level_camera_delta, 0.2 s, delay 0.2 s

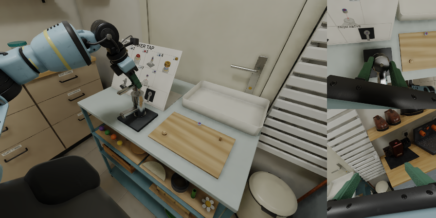R 513 -7 -160, 65 35 67, 68 14 -72, 110. L -114 281 536, 32 92 23, 58 0 -82, 39. Base. Head 37 38. Camera 462, 0 61 79, 100 0 0

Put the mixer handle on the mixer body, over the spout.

R500500500 L500510500500500500489 B500500500
